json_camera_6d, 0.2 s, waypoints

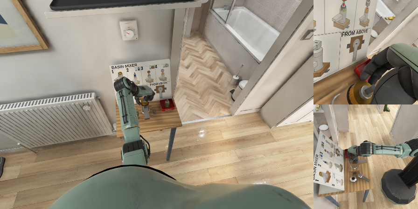R -82 -27 981, 0 61 80, 81 -47 36, 53, tips 20 20 149, 31 92 150, 8 93 150, -13 49 74. Camera 1758, 0 -60 -80
{"arm": {"position": [-0.082, -0.027, 0.981], "rotation": [-0.589, -0.643, 0.489, 0.808, -0.469, 0.356], "gripper": 0.053, "thumb": [0.020, 0.020, 0.149], "index": [0.031, 0.092, 0.150], "middle": [0.008, 0.093, 0.150], "ring": [-0.013, 0.049, 0.074]}}

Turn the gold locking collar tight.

{"arm": {"position": [-0.081, -0.026, 0.980], "rotation": [-0.810, -0.467, 0.355, 0.587, -0.645, 0.489], "gripper": 0.053, "thumb": [0.020, 0.019, 0.149], "index": [0.031, 0.092, 0.150], "middle": [0.008, 0.092, 0.150], "ring": [-0.013, 0.048, 0.079]}}
